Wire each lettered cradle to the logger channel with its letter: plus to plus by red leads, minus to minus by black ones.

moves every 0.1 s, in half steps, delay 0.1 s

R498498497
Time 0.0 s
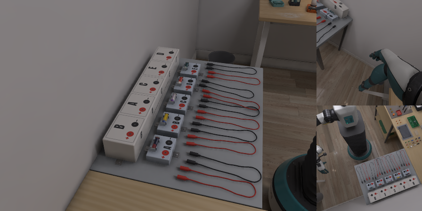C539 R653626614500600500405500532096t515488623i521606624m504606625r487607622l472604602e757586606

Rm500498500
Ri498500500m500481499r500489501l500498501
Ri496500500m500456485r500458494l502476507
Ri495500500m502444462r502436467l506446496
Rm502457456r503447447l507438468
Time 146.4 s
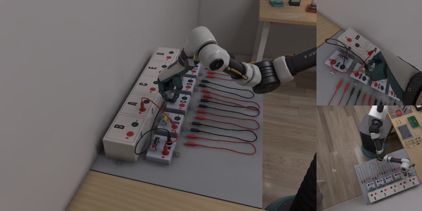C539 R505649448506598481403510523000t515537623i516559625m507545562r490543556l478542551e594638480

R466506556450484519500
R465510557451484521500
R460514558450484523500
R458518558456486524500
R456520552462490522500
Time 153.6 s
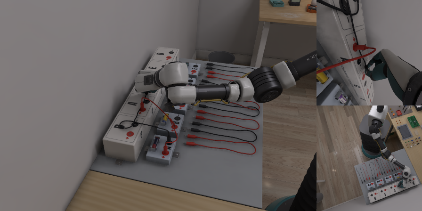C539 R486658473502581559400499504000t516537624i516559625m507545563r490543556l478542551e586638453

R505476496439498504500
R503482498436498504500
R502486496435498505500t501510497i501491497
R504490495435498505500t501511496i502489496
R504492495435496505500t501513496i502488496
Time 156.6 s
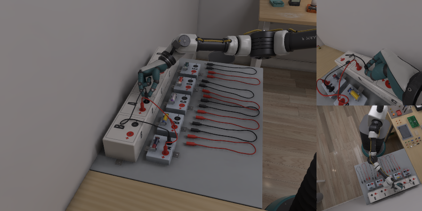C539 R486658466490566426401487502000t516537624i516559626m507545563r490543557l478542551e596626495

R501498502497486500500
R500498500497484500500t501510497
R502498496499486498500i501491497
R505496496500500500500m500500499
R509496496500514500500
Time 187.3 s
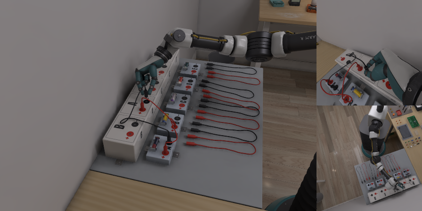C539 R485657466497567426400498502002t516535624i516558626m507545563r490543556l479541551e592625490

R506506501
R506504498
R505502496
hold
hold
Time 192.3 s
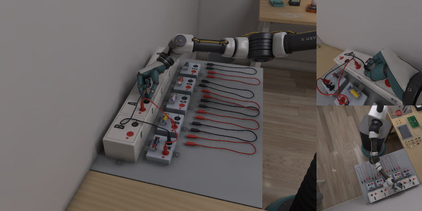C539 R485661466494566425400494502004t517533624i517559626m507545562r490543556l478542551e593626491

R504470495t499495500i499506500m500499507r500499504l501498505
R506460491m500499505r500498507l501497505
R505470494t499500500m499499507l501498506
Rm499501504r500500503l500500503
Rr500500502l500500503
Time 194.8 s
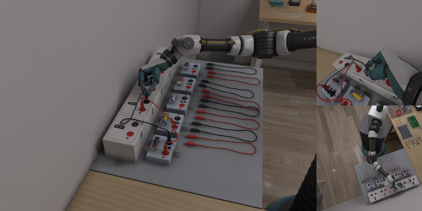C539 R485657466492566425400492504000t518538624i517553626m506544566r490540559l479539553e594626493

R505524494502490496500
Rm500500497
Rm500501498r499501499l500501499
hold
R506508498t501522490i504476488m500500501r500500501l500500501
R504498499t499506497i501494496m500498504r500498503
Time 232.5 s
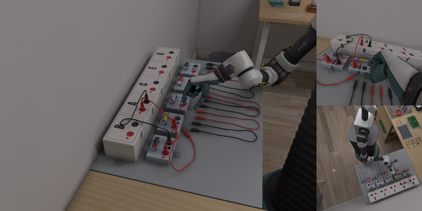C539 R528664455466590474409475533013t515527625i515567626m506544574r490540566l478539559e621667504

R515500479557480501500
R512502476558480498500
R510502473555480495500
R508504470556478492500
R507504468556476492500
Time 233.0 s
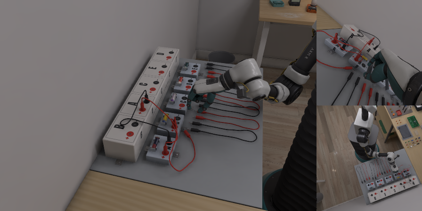C539 R530665451470595511405470505013t515527625i515567626m506544574r490540566l478539559e624669480

R504506465555474490500
R499510464555474490500
R492514464552474490500
R484520464551474488500
R475524466549474489500
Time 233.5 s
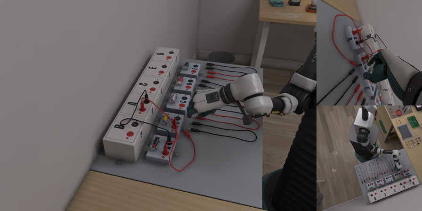C539 R527669442472581552406488468013t515527625i515567626m506544574r490540566l478539559e625666464

R475530469545476490500
R481534477531482492500
R491532487518488494500
R496522495
R502514499
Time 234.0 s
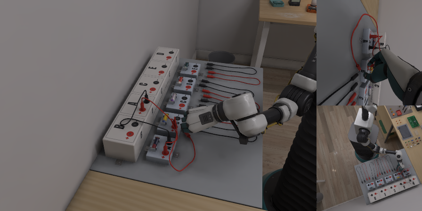C539 R523677438469570564410501456013t515527625i515567626m506544574r490540566l478539559e623663459

R503506500
hold
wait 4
R503494500
hold
hold
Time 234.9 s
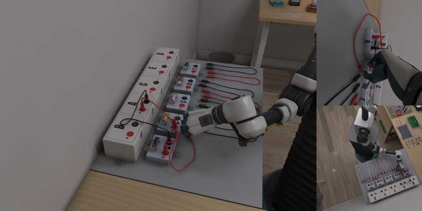C539 R523678438469571564410500456013t515527625i515567626m506544574r490540566l478539559e623664460

hold
R503508500
R503520500501502502500
R504526502
R503522500
R501518502
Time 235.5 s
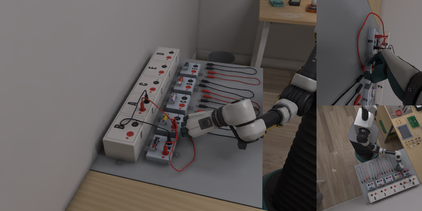C539 R523683439469570564410500457013t515527625i515567626m506544574r490540566l478539559e624664461

R501514502
R503508500
hold
hold
hold
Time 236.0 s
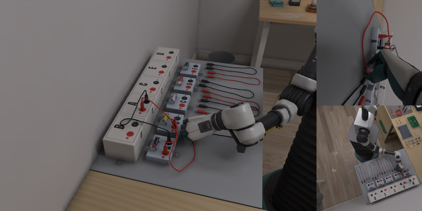C539 R523685439469570564410500457013t514527625i515567626m506544574r490540566l478539559e624665461

Rt501507500i501493500
R502502499
hold
R504504499t501506499i501491499
R506504501t500506500i501491499
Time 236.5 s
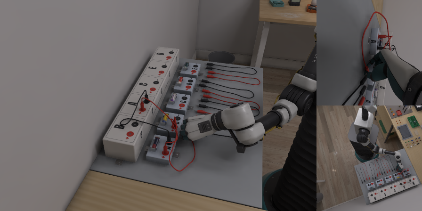C539 R523684439469570564410499457005t514533625i515564626m506544574r490540566l478539559e624664461

Ri501491499
Rt501500500i501492499
Rt501505498i502489497
Rt502512495i503483494m500500497r500500497l501501498
Rt502518493i504479491l501501497
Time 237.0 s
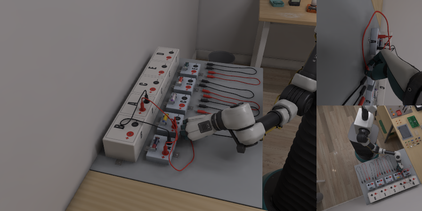C539 R523684438469570564410499457001t515536625i515560627m506544574r490540566l478539559e624665461

Rm500500497r500500497
Rt502517494i504480492m500500497r500500497l501501498
Rm500500497r500500497l501501498
Rm500500497l500500498
Rm500500497r500500497l500500498
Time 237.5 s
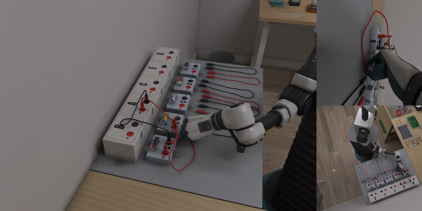C539 R523684439468570564410499457000t515537624i518559626m506544569r490540561l479540555e624664461

hold
Rm500500497r500501497l500501498
R506504498
R506494498t503517494m500500497l500501498
R505478496496500498500m500501498r499501499
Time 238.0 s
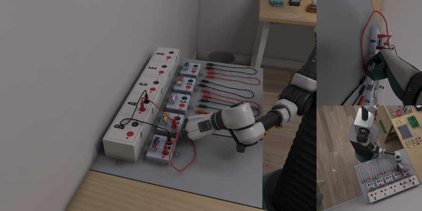C539 R523684439469570564410499457000t515537624i518559626m506544564r490541557l478541552e624664461

R502454496490500500500
R494426492478502501500t503512496i499485495m500501499r499501499l500501499
R488410487464502498500t503508498i498489497r500501499
R479404481452504498500
R469412481443506499500i501490497r500501500
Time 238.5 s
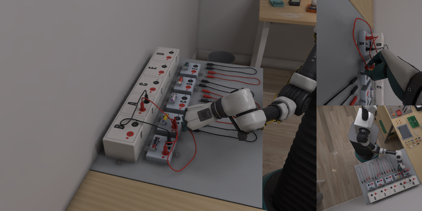C539 R521669436470581550409492459001t516536625i516559626m506545563r490542556l478542551e617661460

R460426482439508497500m500500501l500499501
R454442484439510497500
R449456485439514497500t501511497
R445468485439516494500t501510497l501500500
R441476486441518493500
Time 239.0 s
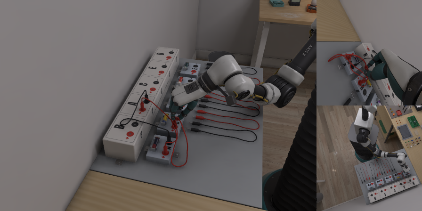C539 R509655430475597503406476477001t517536625i516559626m506545563r490543556l478541552e603655467

R439478487441520493500t501511496i502488496
R435482488441522490500t501513495i502487495
R431482490443522489500t501515495i503485495m500500499
R427482491443524486500t501517494i503484494
R421484493447524484500t501518493i503482493
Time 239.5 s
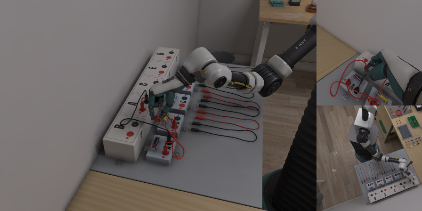C539 R492651425480589458402481507000t516536624i516558626m506545563r490543556l478542551e592646472

R424490493452522485500t502518493i503481492
R433500496462520488500i503481493
R453514497473514490500
R476524498486508495500
R493526500494504499500
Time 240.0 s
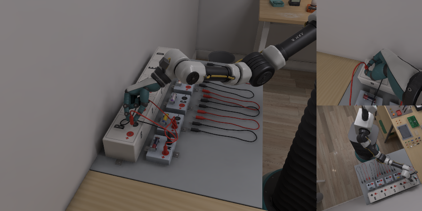C539 R474652423481571433404499527000t516537624i517558626m506545563r490543556l478542551e584635470

R502518499t501512496i501486495l500500499
R504510499t501508498i501490497
R504502499t500508498i501489497
Rm500500501
Rl500500501
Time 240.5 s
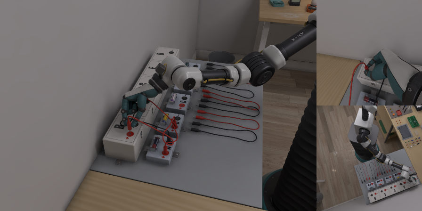C539 R474655422480571432404499528001t515535625i516558626m506545562r490543556l478542551e585636470

hold
hold
R503500500500500503500
R502506503501500504500
R504508502
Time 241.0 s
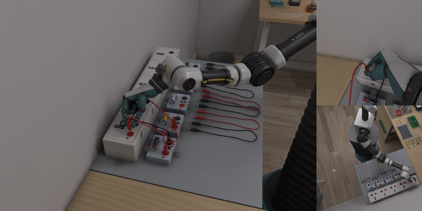C539 R474656423479571432404498528001t515535625i516558626m506545563r490543556l478542551e585637470

R503506500
R504504499
R504502499
R504500499
R503498500
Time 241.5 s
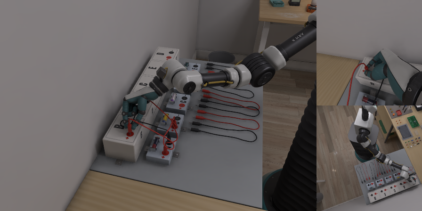C539 R474658423479571433404497528001t515535625i516558626m506545563r490543556l478542551e585637470

hold
hold
R500500500499484498500t501513496i502486495l501500500
R496502501499470496500
R495502504500462497500t502515495i503484494
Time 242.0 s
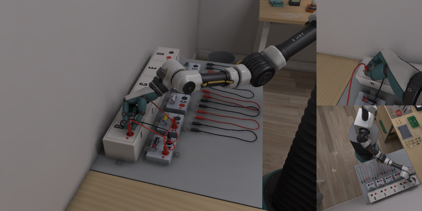C539 R473658423484571431402498521001t515535625i516557626m506545563r490543556l478542551e583633471

R498502501499466498500t501514496i502486495m500500499
R503502500500492500500t501516495i503484494
R509500499500520500500t501519494i503482493
R512502496503536500500t501521492i504479491
R512502496500534500500t501523491i504477490
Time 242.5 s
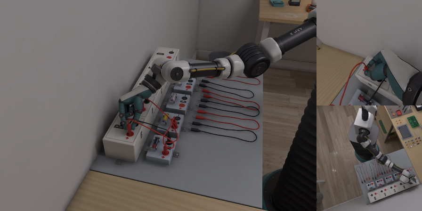C539 R473659423488571430401499517001t516535625i516557626m506545563r490543556l478542551e582633471

R508502497500510500500t502525490i505475489
R502502499500486500500t502526489i505474488
R501502502500496500500
R507502500500518500500r500500499
R510502497500520500500
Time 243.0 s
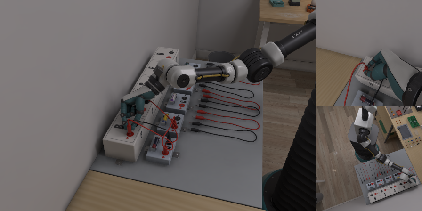C539 R473659423483570431403499523000t516536625i516557626m506545563r490543556l478542551e584635471

R508502497500510500500
hold
hold
hold
R502502499502486503500t502528488i505472486
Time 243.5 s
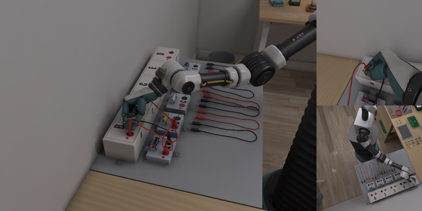C539 R473659423480570431404499527000t516536625i516557626m506545563r490543556l478542551e585636470

R500502500502470506500i505471486
R498502501501462504500
R498502501500466503500i505471486
R503502500501492502500
R509502499503520500500
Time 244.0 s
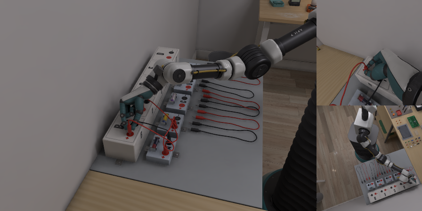C539 R473659423494570429400496504000t516536625i516557626m506545563r490543556l478542551e580629473

R512502496502536499500
R512502496500534500500
R506504498498510501500
R502504499500486500500
R501504502502496499500
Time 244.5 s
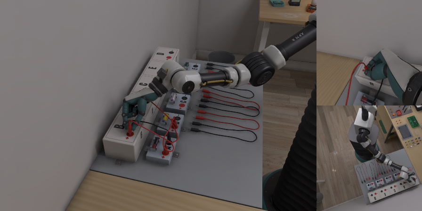C539 R473659423482570431402495521000t516536625i516557626m506545562r490543556l478542551e584635472

R506502498500518500500
R509502496500520500500
R508502497500510500500
R504502499
hold
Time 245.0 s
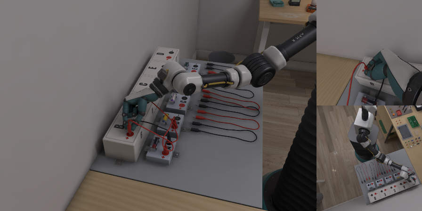C539 R473659423477570432404496527000t516536625i516557626m506545562r490543556l478542551e586638471

hold
hold
hold
hold
hold
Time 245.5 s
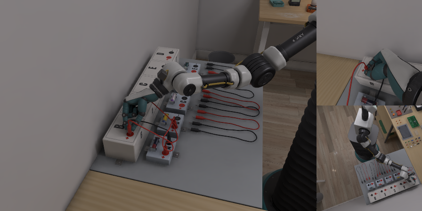C539 R473659423478570432404496527000t516536625i516557626m506545562r490543556l478542551e586638471

hold
R502500499501486504500t503529487
R500502500501470509500i506470485
R498502501502462506500t503530487
R498502501502466503500
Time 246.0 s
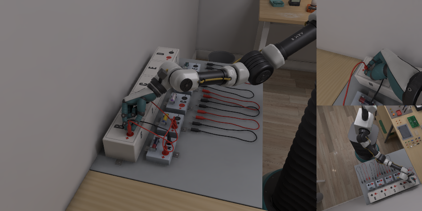C539 R473660423487570429401492511000t517536625i516557626m506545562r490543556l478542551e583634473

R503502500501492502500
R509502499500520500500
R512502496500536500500
R511500495500536500500
R506502498500510500500
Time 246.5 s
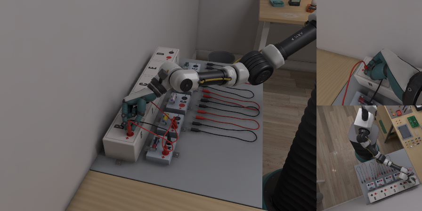C539 R474660423477570432403491524000t518537625i516557626m506545562r490543556l478542551e586638472

R502502499500486500500
R503502500500496500500
R508500497500518500500
R509500496500520500500
hold
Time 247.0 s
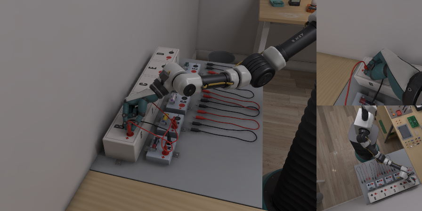C539 R474660423475570433404491527000t518537625i516557626m506545562r490543556l478542551e587639471

hold
hold
Rt500526488i505473487m500500501r500500501
R504498499t499513495i503487494m500500503r500498503l500500502
Rt498497499i500503499m500499508r500499505l501497505
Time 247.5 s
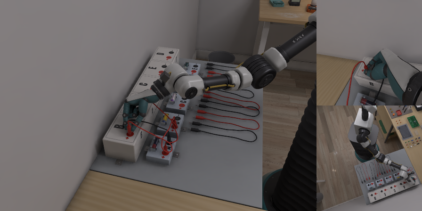C539 R474660423475570433404491527000t518536625i517557626m506545564r490542558l478541552e587640471

R503496498t497492500i498509500r500498505l501498505
R503492498t497491500i498509500r500499504l500499503
R503484498i499508500m500500502r500500502l500500502
R503472498t500497500i500502500m500500502r500500502l500500502
R504466495t500501500m500500502r500500502
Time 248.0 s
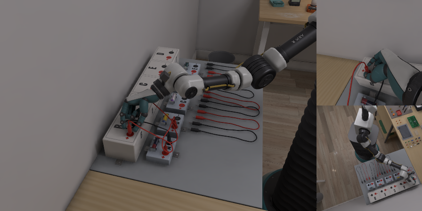C539 R474658423475570433404492528013t515527624i515567626m507544571r490541563l478539557e587639471

R504474495t500501500m500500502r500500502l500500502
Rm500500502r500500502
Rl501500501
Rl501500501
hold
Rt500505500i500494500
R503496500r500499501
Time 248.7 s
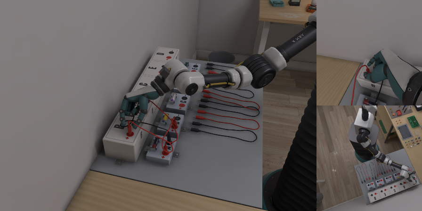C539 R474655422474570433404492528012t515528624i515566626m507544574r490541565l479539560e587639470

Rt500505500i500493500
Rt500505500i501493500
Rt500505500i501493500
Rt500505500i501493500
Rt500505500i501494499
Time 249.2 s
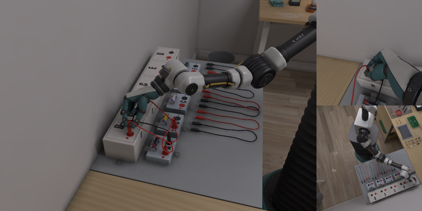C539 R473655422474570433404491528000t515536625i516556627m507544574r490540566l479539560e586639470

Rt501510497i502488496r500500499l500500499
Rt501518494i503481493m500500497r500500497l500500497
Rt502521492i504480492l501500497
Rt501519494i502483493m500500497r500500497
Rm500500497r500500497l501501497
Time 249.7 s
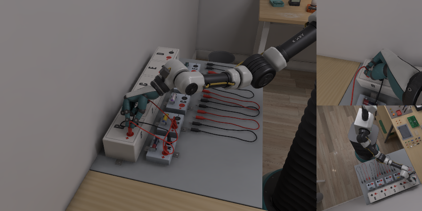C539 R473655422474570433404492528000t515536625i517551626m507544571r490540563l479539557e586638470

Rm500500497r500500497
Rm500500497r500500497
Rt501521492i500479491m500500497r500500497l500500498
Rt501524491i500476489m500500497l500500498
R503498500t502527489i502473487m500500497r500501497l500500498
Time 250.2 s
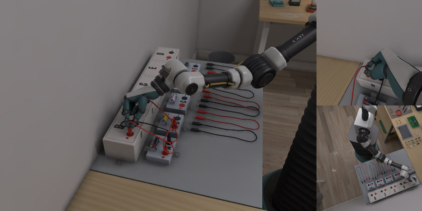C539 R474655422475570433404492528000t515537625i518552626m507544566r490540559l479540553e586638470

R503504500t502520493i502481492m500500497l500501498
R504510502502496499500t502519493
R504518502502490499500t502523491i504478490m500501498r499501499
R502524503502482499500t503526489i505475488l500501499
R500528503502476499500t502529487i505472486r500501499
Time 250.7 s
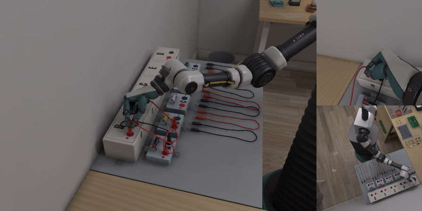C539 R474656422477569431403491523000t516537625i516552626m507545563r490541557l479541551e585637472

R502530503503488498500t502531486i506469484r500502499
R507528500502516496500t502534484i507467482
R510528497502528496500
hold
R506526498503506498500
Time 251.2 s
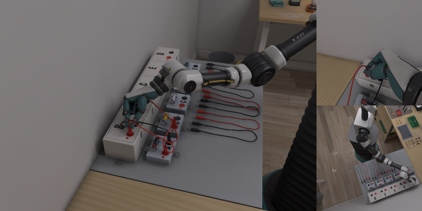C539 R474657423474569432404490527000t518538625i517552626m507545563r490543556l478542551e587639471

hold
hold
hold
R506520498
hold
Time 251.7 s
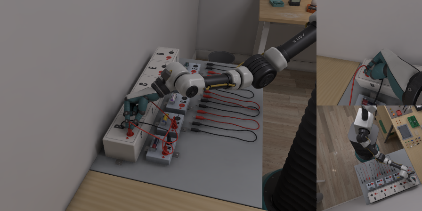C539 R473657423473569433405490528000t518538625i516552626m507545563r490543556l478542551e587639471

R504510499t501527487i506473486m500500502r500500501l500500501
R503498500t499510495i502491495m500499506r500497503l500500503
R505490506t498494499i499509499m500499510r500498505l500499505
R509486513t498490500i499514500r500498508l501498505
R514474522t497488500i498515500m500500506l500499503
R514460527t499492500i499510500l500499502
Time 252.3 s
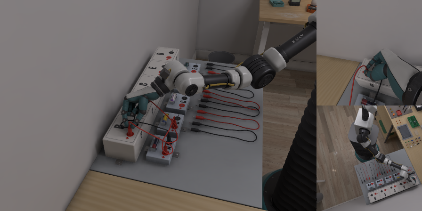C539 R474656425474570433404491528010t515529624i515564625m507544573r490540564l478540556e587641473

R515446531t499497500i499503500r500500502l500500502
R517438537t500501500i500499500
R514450529r500500501
R509476513
Rl500499501
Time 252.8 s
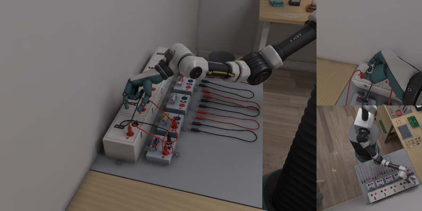C539 R477645432474570433404491528013t515527624i515567625m507544574r490540566l478540558e587641480

hold
hold
R511496502507494503500l501500501
R523498505516488508500
R537500508528478515500
